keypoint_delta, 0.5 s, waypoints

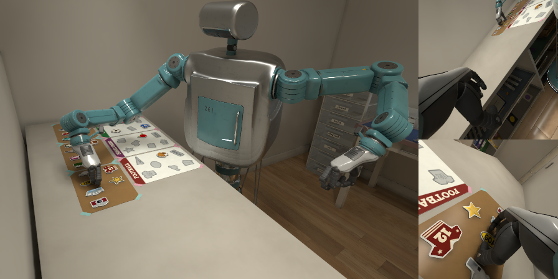R -370 533 753, 0 100 1, 61 1 -79, 19, tips 17 23 106, 17 71 108, 7 43 74. L 388 403 595, 0 100 0, 94 0 33, 28, tips 16 -17 107, 16 -76 107, 6 -44 75. Base. Camera 535, 3 41 91, 100 -7 0

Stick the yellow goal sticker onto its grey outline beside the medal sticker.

R501507500502499497497499504t500503500i500498500m500500500 L500500500504500502496500499t500500499i500500500m500500500 B500500500
